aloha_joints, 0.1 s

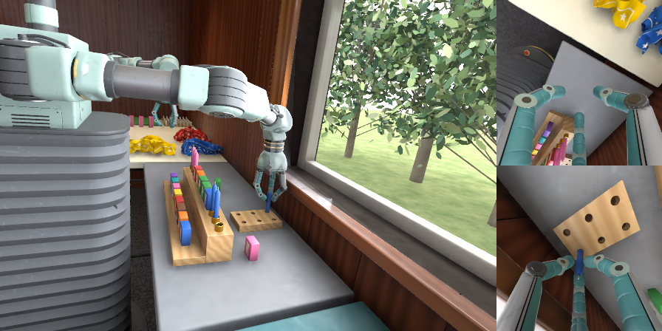R joints 91 18 -110 63 -107 85 82, 627 -142 82, 5 -1 -100, -46 89 -3, 18, tips 0 -17 147, 15 9 147, -15 8 147. L joints 104 78 -97 122 -122 115 63, 365 398 203, 0 0 -100, 54 84 0, 49, tips 0 33 146, 28 -17 147, -28 -17 147. Torso joints 332. Base. Camera 230 -884 427, 37 88 -29, 93 -36 11
[1.813, 1.370, -1.687, 2.137, -2.135, 2.016, 1.101, 0.35, 0.000, 0.033, 0.146, 0.028, -0.017, 0.147, -0.028, -0.017, 0.147, 1.597, 0.320, -1.918, 1.107, -1.863, 1.477, 1.431, 0.13, 0.000, -0.017, 0.147, 0.015, 0.009, 0.147, -0.015, 0.008, 0.147, 0.332, 0.000, 0.000, 0.000]

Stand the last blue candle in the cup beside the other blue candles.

[1.813, 1.370, -1.687, 2.137, -2.135, 2.015, 1.101, 0.35, 0.000, 0.033, 0.146, 0.028, -0.017, 0.147, -0.028, -0.017, 0.147, 1.597, 0.319, -1.918, 1.107, -1.863, 1.477, 1.431, 0.06, 0.000, -0.012, 0.147, 0.010, 0.006, 0.147, -0.010, 0.006, 0.147, 0.332, 0.000, 0.000, 0.000]
